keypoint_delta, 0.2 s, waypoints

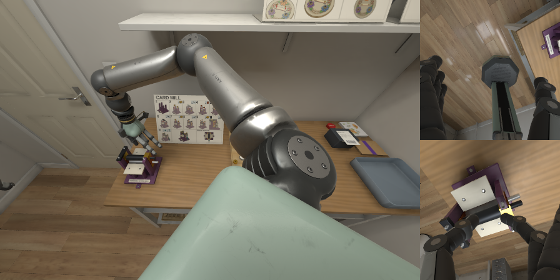R -329 509 427, -4 100 -2, 93 3 -36, 31, tips 0 -25 145, 23 96 135, 0 23 147, -23 99 133. L -547 330 84, 0 100 0, 59 0 81, 126, tips 0 76 145, 23 -74 147, 0 -74 147, -23 -74 147. Base. Head -54 48. Camera 703, 0 75 67, 100 0 0

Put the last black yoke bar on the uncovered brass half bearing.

R556518516510501509492500493t500500500i500504497m500500500r500504497 L500500500 B500500500
